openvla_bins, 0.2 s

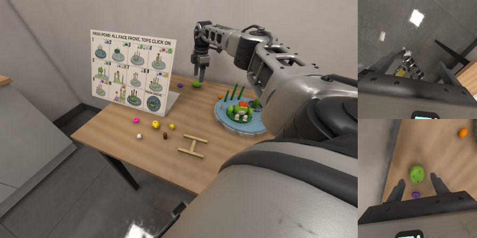R 106 -229 683, 1 69 72, 26 70 -67, 66. L -456 196 184, 0 69 73, 10 -72 68, 110. Base. Head -40 47. Camera 401, 0 -69 -73

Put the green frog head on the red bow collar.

127 128 129 128 145 149 140 128 128 128 128 128 128 255 128 128 128 128 128
